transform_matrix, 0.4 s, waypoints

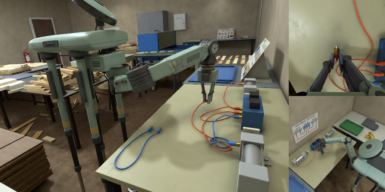R 704 58 909, 1 -3 -100, 99 -14 1, 12. Base. Camera 838 -840 1255, -45 83 -33, 89 45 -9
matrix: 0.136 0.991 0.008 0.704 0.990 -0.136 -0.026 0.058 -0.025 0.011 -1.000 0.909; gripper: 0.012
base: 0.000 0.000 0.000

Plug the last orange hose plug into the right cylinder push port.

matrix: 0.512 0.859 0.011 0.716 0.839 -0.498 -0.218 -0.038 -0.181 0.121 -0.976 0.936; gripper: 0.000
